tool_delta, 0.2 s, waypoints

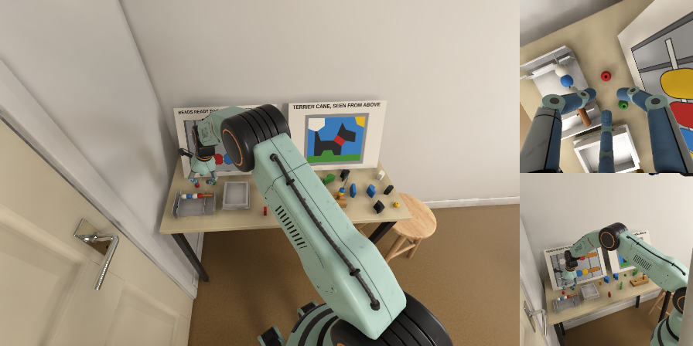R -237 691 572, -25 96 8, 73 13 67, 36, tips 0 -26 146, 23 13 147, -22 13 146. Base. Camera 1519, 0 75 66, 100 0 0

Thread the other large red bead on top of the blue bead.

R503497503500500500499t500499500i500500500m500500500 B500500500
